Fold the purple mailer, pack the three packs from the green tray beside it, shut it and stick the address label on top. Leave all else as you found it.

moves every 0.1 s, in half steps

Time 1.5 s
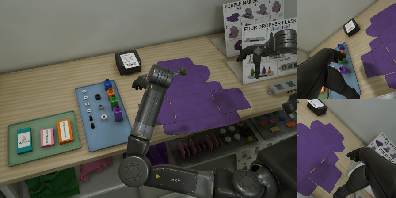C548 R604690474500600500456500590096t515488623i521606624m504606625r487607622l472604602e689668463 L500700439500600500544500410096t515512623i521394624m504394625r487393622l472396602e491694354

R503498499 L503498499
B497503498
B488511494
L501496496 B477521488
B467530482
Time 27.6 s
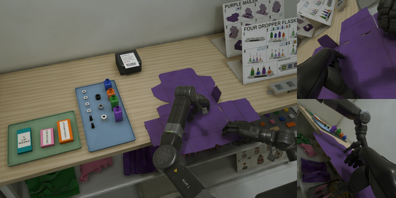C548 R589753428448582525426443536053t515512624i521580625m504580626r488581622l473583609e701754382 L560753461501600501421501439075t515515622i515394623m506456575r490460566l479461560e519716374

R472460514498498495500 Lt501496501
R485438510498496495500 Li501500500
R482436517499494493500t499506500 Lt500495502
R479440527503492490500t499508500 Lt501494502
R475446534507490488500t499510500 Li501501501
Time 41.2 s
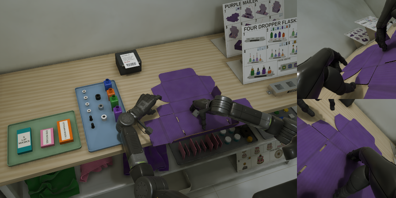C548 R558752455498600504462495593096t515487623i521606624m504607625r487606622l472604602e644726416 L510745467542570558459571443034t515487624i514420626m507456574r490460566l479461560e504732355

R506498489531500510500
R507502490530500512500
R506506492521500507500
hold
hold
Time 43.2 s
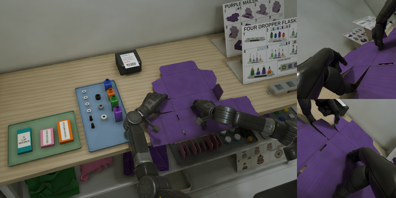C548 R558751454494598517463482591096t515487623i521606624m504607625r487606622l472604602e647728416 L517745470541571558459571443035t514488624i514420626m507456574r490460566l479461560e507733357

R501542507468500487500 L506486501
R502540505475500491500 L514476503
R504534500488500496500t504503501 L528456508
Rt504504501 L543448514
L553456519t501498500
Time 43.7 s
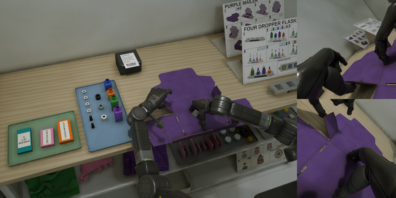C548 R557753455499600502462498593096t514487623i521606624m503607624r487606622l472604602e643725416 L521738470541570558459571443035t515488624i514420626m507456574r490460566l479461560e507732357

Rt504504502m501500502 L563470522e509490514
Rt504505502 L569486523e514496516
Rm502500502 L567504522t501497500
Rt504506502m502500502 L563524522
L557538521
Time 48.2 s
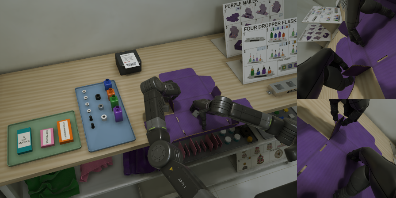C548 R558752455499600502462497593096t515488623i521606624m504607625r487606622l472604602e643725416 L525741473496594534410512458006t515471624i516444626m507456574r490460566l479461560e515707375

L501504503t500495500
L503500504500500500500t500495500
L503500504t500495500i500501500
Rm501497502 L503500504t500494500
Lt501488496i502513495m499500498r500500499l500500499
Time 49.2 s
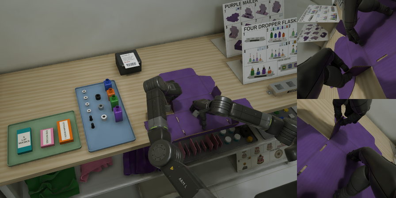C548 R558752455499600502462497593096t515487622i521606624m504607625r487606622l472604602e643725416 L526741473492594534409507458000t515462624i517451625m506456570r490460562l479460556e515707375

L507480474494504499500m500500497r500500497l500500498e473496483
Rt504505501m502497501 L511478463494506499500m500500497r500500497l500500498e468502479
L513482459495506497500e468510476
Rt504505501 L515486456498506499500i508535478m500500497r500499497l500499498
L518494453501504503500
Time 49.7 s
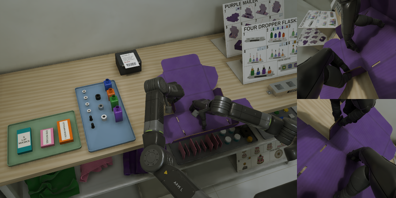C548 R557752455499600502462497593096t514486621i521606624m503606625r487606622l472604602e643725416 L529737466494594532408507462000t514461624i517450625m506456566r490460558l479460553e507708369

Rm503498502 L524502451506500506500
L526510455510498507500t507467483i508536477m500499498r499499499l500499499
L531520460513490509500
R505526498m503498502r499501499 L533528468513484509500
R514490496r499502499 L531530476512482507500t508467483r500499499
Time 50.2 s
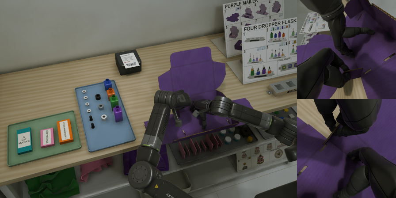C548 R558752455499600503463497593096t516488622i521605624m504606625r488606622l472604602e643725416 L534738456485589542410505456000t512461623i517450625m506455563r490458557l478458552e498716357

R523448492m502498502 L525526486509486505500
R537408490t499499501 L517522493506486506500
R550394486t497497501m498501499 L517522493503486506500
R567410486505502507500m498502499 L517524493503486506500
R580428486512504516500t498499500m498502499e578492515 L515522497504486505500t509468483e501508498
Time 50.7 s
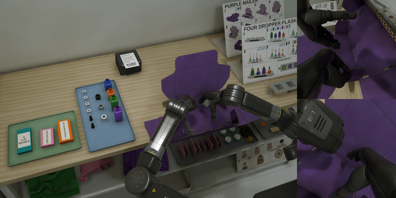C548 R566735452499600500463500593096t516488623i521605624m505605626r487607621l472604602e649719420 L538740455475585547416505446000t513461623i517450625m506455563r490458556l478458551e496719354

R594452485515504519500r500499500 L514522499504486505500
R604472483516504522500 L513520500503486504500
R611490482517506523500 L510518498501490503500
R613502483519506524500
R610506484519506524500
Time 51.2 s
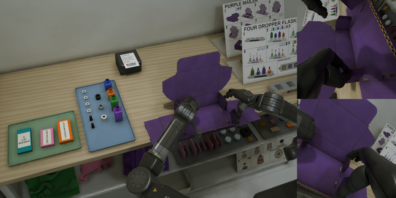C548 R593726449479596518470477592096t515488623i521605624m504606626r487606621l472604602e679726417 L540741455467581549422505438000t513460623i517450625m506455563r490458556l478458551e497720354

R611510482517506523500
R609518479517506523500e649512416
R604532476519508524500e652500398
R589554470519506524500
R575576465517506523500e620480382 Lt510468483
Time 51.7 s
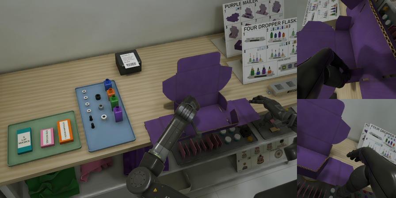C548 R619733444461585535483456588096t515488623i521605624m504606626r487606621l472604602e717729394 L540741455467581549422505438000t513460623i517450625m506455563r490458556l478458551e497720354

R561586462518506521500e593474393
R552588462516506520500
R542594468516504520500
R534604479517504523500
R515610497515504519500
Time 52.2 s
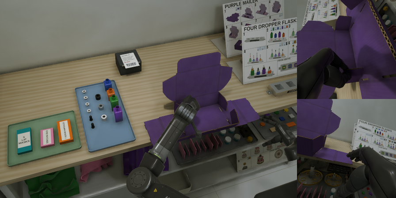C548 R631756437447569549497441580096t515488623i521605624m504606626r487606621l472604602e732728370 L540741455467581549422505438000t514461623i517450625m506455563r490458556l478458551e497720354

R494606515511504513500e462592448
R487570520e464566474
R493532510e482530491
R499504502e496506498
Re499500502 L502514496
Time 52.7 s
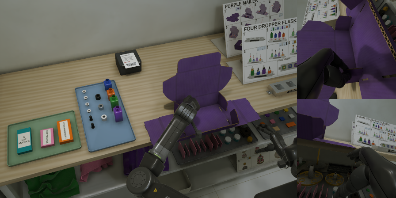C548 R630771440444564553502437577096t515488623i521605624m504606626r487606621l472604602e726741362 L540741455467581549422505438000t514461623i517450625m506455563r490458556l478458551e497720354

hold
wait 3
R500498500
Lt511468483
hold
hold
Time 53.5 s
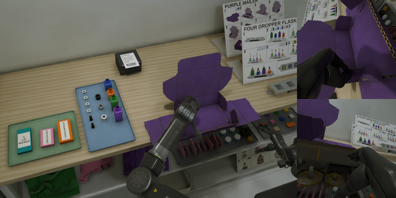C548 R631771440445564553502437577096t515488623i521605624m504606626r487606621l472604602e727741362 L540741455467581549422505438000t514461623i517450625m506455563r490458556l478458551e497720354

R489498533 L503518495
R483492561 L502524492
R485462553e489494546 L503526490
R491430520e511464542 L500526491
R488410501504498493500e516454542 L499524493
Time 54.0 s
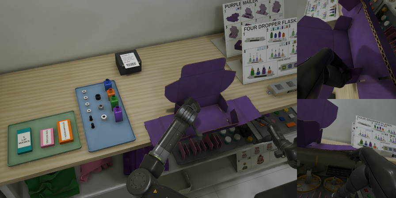C548 R628764449444564553502437577096t515488623i521605624m504606626r487606621l472604602e725740370 L541743454467581549422505438000t516461623i517450625m506455563r490458556l478458551e497722353

R478414495507496483500m500500499e505462546
R465422497508496472500e489474555
R456432501508496468500
R446440503505496464500i501502499
R438446501500496462500
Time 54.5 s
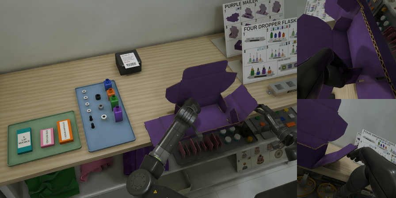C548 R620745449458572556485434573096t515488623i520605625m504606625r487606621l472604602e720735384 L542744453467581549422505438000t516461623i517450625m506455563r490458556l478458551e497722353

R427450497495500463500 Lt508468483i509537476
R417456494489504465500i502504499e377518595
R409466488479510471500i502505498e350514594
R409472483476512476500i501506498e343506582
R440484484482508486500
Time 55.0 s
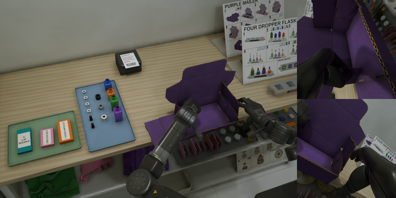C548 R602736447480585548472448581096t515488623i521604625m504606625r487606621l472604602e688738407 L541744454467581549422505438000t516461623i517450625m506455563r490458556l478458551e497722353

R475494491i502505498
R495500497498500499500i504504499
hold
Ri505503499 Lt507468484
R489498508497496501500
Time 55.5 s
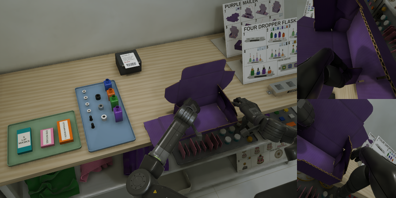C548 R598735445486588545473453584096t515488623i518607624m504606625r487606621l472604602e683738409 L541744454467581548422505438000t516461623i517450625m506455563r490458556l478458551e497722353

R476496524494492499500i506502500
R465496536493490496500
R460498540494486490500i507502500
R463502535493482483500
R469506524493476478500
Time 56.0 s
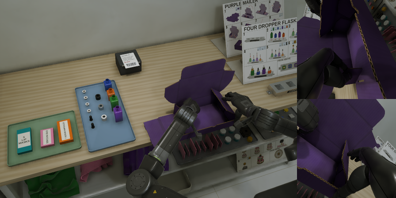C548 R590734453488591539462460583096t515487623i523608623m504606625r487606621l472604602e677734413 L541744454467581549422505438000t516461624i517450625m506455563r490458556l478458551e497722353

R473516513490476476500i503499500
R476526503488478476500i502500500
R477532497488486471500
R479532493491492466500t501501501i501501500
R481520492489498465500i500501500m500500501
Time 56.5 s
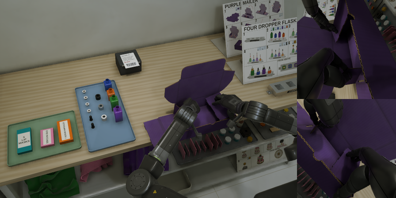C548 R584740453506595530442479578096t515487623i525606624m503608624r487606621l472604602e669729417 L541744454467581549422505438000t516461624i517450625m506455563r490458556l478458551e497722353

R491502495480500469500t501502501i498501500e449464518
R498488499471502473500i497500500m501497502e451456519
R499482502469504474500
R501484503472498476500m502495501
R505486507479486480500t499499500i499499500m501494501
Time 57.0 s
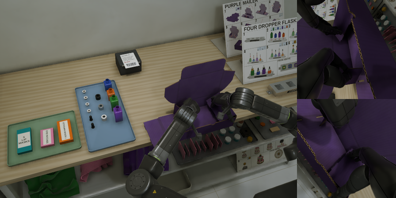C548 R583738452530595510440511579096t516489623i522606624m504609625r487606621l472604602e656720421 L541744454467581549422505438000t516461624i517450625m506455563r490458556l478458551e497722353

R510492510488474484500m501494501
R514496512493468487500m500494501
R516496513497464489500
R517496516498462490500
R514498512500470491500
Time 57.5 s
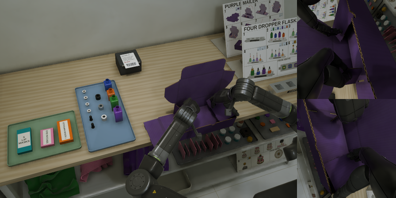C548 R586736455538592514422523558096t515488623i521605624m505605625r487606621l472604602e658716422 L541744454467581549422506438000t516461624i517450625m506455563r490458556l478458551e497722353

R510500507500484496500
hold
Rm499499500 Lt506469484i509538475
Rm498499500
Rm498500500
hold
hold
Rm499501500
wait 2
Rm499501501
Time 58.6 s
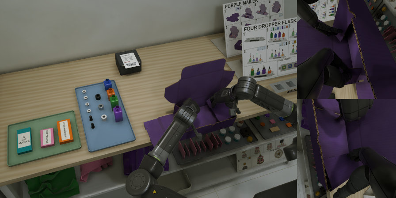C548 R587736456538591517418524552096t515488623i521605624m504605625r487606621l472604602e659715422 L541744454467581549422505438000t516461623i517450625m506455563r490458556l478458551e497722353

hold
Rm499501501
Rm499501500
hold
Rm499501500
hold
Rm500501500
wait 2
Rm500501499
hold
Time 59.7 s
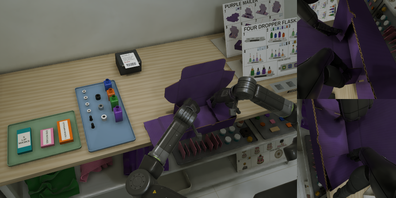C548 R587736456538591517418524552096t515488623i521605624m503607625r487606621l472604602e659715422 L541744454467581549422505438000t516461623i517450625m506455563r490458556l478458551e497722353

hold
hold
Rm501501500
hold
hold
Rm501500501
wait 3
Rm500499500
R502500501500498500500t500508501i500492501m500496500r500495500l500498501
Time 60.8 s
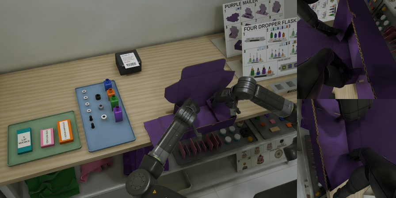C548 R587736456538591517418524553096t515488623i521605624m504607625r487606621l472604602e659715422 L541744454467581549422505438000t516461623i517450625m506455563r490458556l478458551e497722353

R501502507503486499500t500510501i500490501m500494500r500494500l500497502 Lt506470485i509539474
R501504514504472500500i500492501m500495500r500494500
R504504518504464500500t500506500i500494500m500495500r500494500
R507504517504464500500t500507500i500494500m500495500r500494500l501497501
R507504517505464503500t500507500i500494500m500495500r500494500l501497502
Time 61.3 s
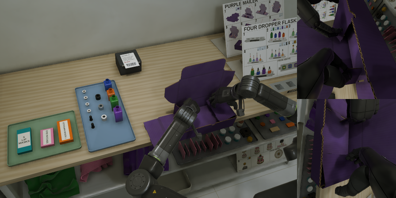C548 R587737460531590530407522530080t515502624i521593625m504599625r487596621l472599605e663716422 L541744454467581549422505438000t516461624i517450625m506455563r490458556l478458551e497722353

R507504517505464503500t500507500i500493500m500495500r500494500
R506504519506464506500t500507500i500493500m500495500r500494500l500501500
R504506518504462509500t500507500i500493500m500495500r500494500l500500501
R507506517505462512500t500506500i500493500m500495500r500494500l500498501
R505506516505462512500t500505500i500493500m500495500r500494500l500498501
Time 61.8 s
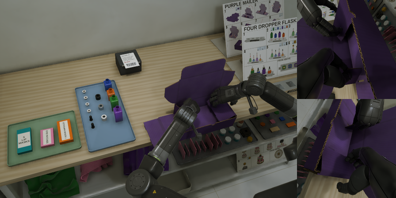C548 R587739465512590542401514499063t515511624i521587625m504591625r487587621l472598606e670719421 L541744454467581549422506438000t516461624i517450625m506455563r490458556l478458551e497722353

R504506518504462514500t500504500i500493500m500495500r500494500l500500501
R502508517502464513500t500503500i500493500m500495500r500495500l500498501
R501506514502474510500t500503500i499494500m500495500r500495500l500496502
R497504510501482507500t500503500i499499500m500495500r500495500l500495502
R496504507501486507500t500503500m500495500r500495500l500496502
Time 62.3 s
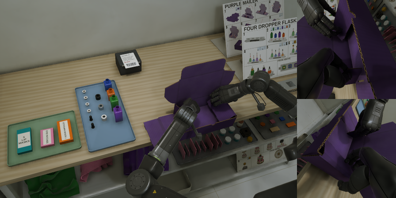C548 R586740469493589544404505474052t515516624i521582625m504583625r487578621l472593608e673721420 L541744454467581549422505438000t516461624i517450625m506455563r490458556l478458551e497722353

R495504504500488509500m500495500r500495500l500496501
R495504504498488508500t500503500m500495500r500496500l500494501
R495504504499488506500m500495500r500496500
R496506503500492504500t500503500m500495500r500496500l500499499
R499510502501496503500t500503500m500495500r500496500l499502499
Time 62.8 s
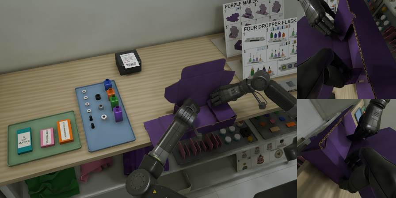C548 R584741470484589543406499465045t515519624i520583625m504576625r488572621l473583611e673723419 L541744454467581549422505438000t516461624i517450625m506455563r490458556l478458551e497722353

R499512502m500501500r500496500l499503498
R499512502502500501500t501506500i500495501m500499500r500503500l499498498
R499512502503500504500t501505499l499494498
R501512503t501506499m500497500r500503500l500493498
R499514502501498503500t501509499i500496500m500497500l500495499
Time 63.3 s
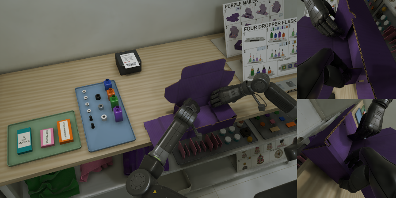C548 R584744470481588544406498465041t515521624i520579626m504574625r487573621l473576609e674725418 L541744454467581549422505438000t516461624i517450625m506455563r490458556l478458551e497722353

R499514502t501510499i500495500r500498500
R502510501502500501500t501511498i500495499m500497499l500498500
R504508502t501513497i500495499m500497499r500497500l500498500
R504508502502500501500t501513497i500494499m500496499l500497500
R504508500t502512498
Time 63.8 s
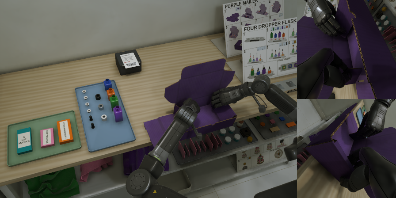C548 R585746471480587545407497464031t514527623i521575625m504571624r488570621l473572609e675726417 L541744454467581549422505438000t516461624i517450625m506455563r490458556l478458551e497722353

R506506501t502511498i500494499m500496500
R506506501502500501500t503512498i500493499m500496500r500499500l500499500
R510506503t503512497i500492499m500495499r500498500l500498500
R510504503t503512497i500492499m500494499r500497500l500497500 Lt505470486i509539473
R508500502497500505500t503512497i500493499m500493498r500497500l500497500
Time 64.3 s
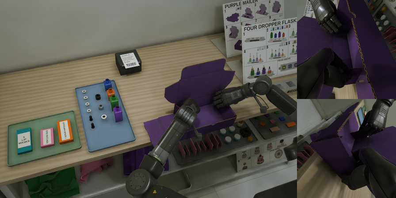C548 R588747472479587546407497464016t515536622i521568624m504566624r488568621l472569609e677727417 L541744454467581549422505438000t516461624i517450625m506455563r490458556l478458551e497722353

R504496500497500510500t502510497i500493498m500493498r500497500l500497500
R503496499496500512500t502511497i500493498m500493498r500497500l500497500
R501496498497500510500t502511496i500494498m500493498r500497500l500497500
Rt502513496i500494499m500493498
Rt502514495i500494499m500493498r500498500l500498500
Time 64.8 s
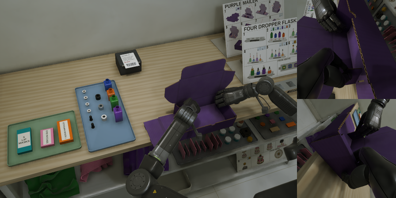C548 R588747472473586543407489464009t515539622i521563623m504563624r488564621l472565609e678729415 L541744454467581549422505438000t515462624i517451625m506455563r490458556l478458551e497722353

R498496499499500502500t502515495i500494499m500492498
Rt502517493i499492498m501491497r500497500l500498500
Rt502518493i499492498m501491497r500497500l500498500
Rt503519492i500493498m501491497r500497500l500497500
Rt503520492i500493498r500496499l501498500
R497502496504502500500t503521491i500492498m500490496 L501508498t505475489i508534479l500500499
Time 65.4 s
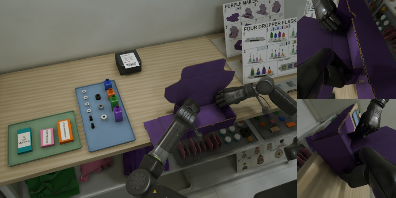C548 R588747472473586543407489464005t515540622i521559623m505560625r487561622l472563609e678729415 L541744454467581549422505438000t515462624i517451625m506455563r490458556l478458551e497722353

R497512496510502498500t502517493i500495498m500492496l501498500e511504497 L501498503t504479492i506530483
R497520496514502499500t502514495i500497499m500493497 L500494504t503482493i505526486
R497528496515502497500t502512496i500498499 Lt502483494i505523488r500499500
R499536497514502496500t502510497i500499500m500494498 Lt502484495i504521490
R499538497514502496500t503509497r501498499 Lt502485495i504520491
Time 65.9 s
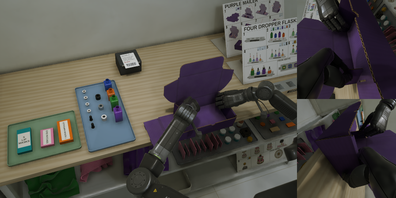C548 R588749472474581552407493464005t514539622i521559623m505559624r487560621l473562610e681731414 L541743454467581548422505438000t516463624i517451625m506455563r490457556l478458550e497721354

R499536497514502494500t504509497i500500501m500496498r500499500l500499499 Lt502485495i504518491
R500538496514502494500t504508497i500501500 Lt502486495i504518492
R502540496514502496500t503510497i500499500m500498500r500499500 Li503517492
R502540496514500499500m500498500l500501500 Lt502486496i503517493
R502540496513500500500r500499500
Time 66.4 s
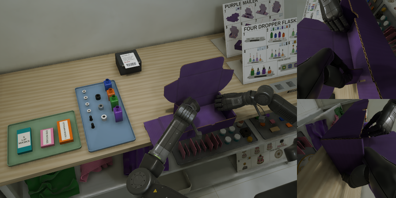C548 R588751472477576561406499466006t514538623i521559624m504559625r488560621l473560609e682732413 L541743454467582548422505438000t516464624i517451625m506455563r490457556l478458550e497721354

R505540496515498501500t503510497
R505540496514498503500 Li502515493
Rr500498500
Lt501486495
hold
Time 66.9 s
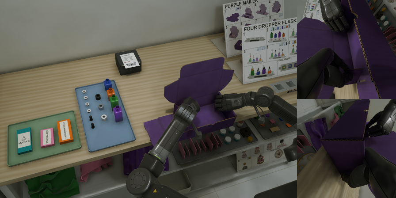C548 R588751472477574563406499467006t514538623i521559624m504559625r487559622l473561609e683733412 L541743454467582548422505438000t516464625i519451625m506455563r490457556l478458550e497721354

Rr500498499
Rl500501500
hold
R504536497t502507498m500499500 Lt501491497i501512495
R504518497t501502500r500499500l500499500 Lt500497500i500503499
R504500497t500499500i500501500m500501500r500501500l500499500 Lt500501500i500499500
R504498497t500499500i500502500m500501500r500502500l500501500 Li498499500
R504498497t500498500i500503500m500502500r500503500l500503500 L499492497t500501500i500498500
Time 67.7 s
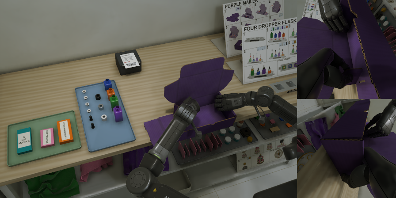C548 R588750472477573564406500466010t514536624i521560624m504560625r487560622l473562609e684733412 L541743455467582547422505438000t516466625i519449625m506455563r490457556l478458550e497721354

R504494497t500498500i500503500m500503500r500503500l500504500 L501468485t500502500i499498500
R505478496t500492500i500507501m500508500r500508500l500507500 L502446474t500506500i499491500m500501502r500501502l500501501
R504440493t501485500i500513501m500513500r500513500l500512500 L500440466499502497500t499511499i497485500m500501506r500502503l500501503
R503408490502502501500t501481500i500518501m500515500r501512500l500515501 L497448462498502495500t499515499i497481500r500502507l501502506
R502414492490512502500t501480501i500520501m500516501r501514500l500518500 L494462460499504486500t499517500i497480500m500500506r500500505l501500504
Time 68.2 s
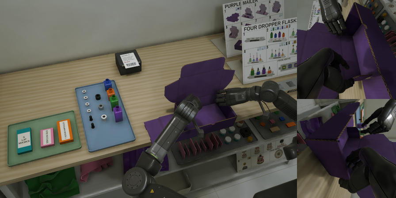C548 R588736471477572566406499467043t515519624i521577625m504575625r487574622l472578610e685729414 L541731447470583547421507439020t515479624i516432625m506456568r490459561l478460555e494717352

R501438494477520501500t500481500i500520500m500518500r501515501l500515500 L492474460499504481500i499485500m500500506r500501503l501500502
R497454494472524501500t500481500i500519500m500519500r500517501l500514497 L488484459498506478500t500506500i499491500r500500502l500500502
R491458491472526501500t500484500i500518499m500519499r500520500l500512496 L488486459499506477500t500501500r500500502
R483464484470528500500t500484499i500512499m500517500r500517499l500512495 L489490458497506476500r500500502
R477474479470528500500i500506499r500512499l500510495 L489492458497506476500r500500502l500500502
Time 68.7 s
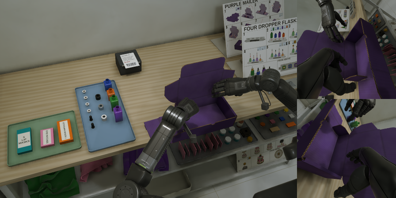C548 R587726468489586550401493490096t515491624i521605624m504604625r488602622l472600605e678721419 L539728437490588547421522442034t515487624i515420625m506456574r490459564l478460557e487717341

R470486475471528503500r500507499 L489492458499506477500
R468496474471528503500 L489492458499506477500r500501501
R468500474470526502500 L489494458497508476500r500501501l501500501
R470502475470526500500l499502499 L488494459497508476500
R469506477472526501500 L488494459498506478500l501501501
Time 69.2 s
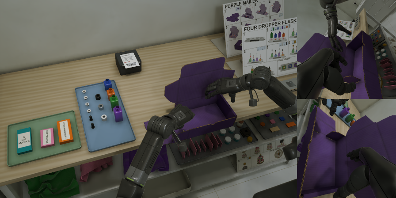C548 R579726461497596527402493516096t515488623i521606624m504606626r488606622l472603603e667719421 L536726427511588546424537447034t515487625i515420625m506456574r490460566l479460559e483719328

R471512478472526501500 L488492459498506478500m500500501e488498450
R476520481471526503500 L489492458499506477500
R483530484471526503500 L488494459499506477500
R490546490474524502500 L491504461497506476500
R495558497481518501500 L495510468496506478500
